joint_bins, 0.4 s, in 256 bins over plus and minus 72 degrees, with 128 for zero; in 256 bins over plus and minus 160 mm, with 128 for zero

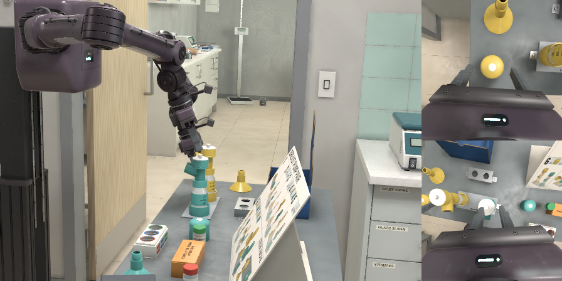R joints 98 39 -108 114 -64 -18 -34, 494 -98 1080, 36 10 -93, 29 -96 0, 34. L joints 71 58 -110 110 -40 -37 -52, 447 228 919, 37 -1 -93, -2 -100 0, 86. Torso joints 891. Base. Camera 809 -1736 1471, -16 96 -22, 98 17 3

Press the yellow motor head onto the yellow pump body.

125 142 121 126 130 120 139 200 123 122 127 118 136 130 123 200 128 128 128 128
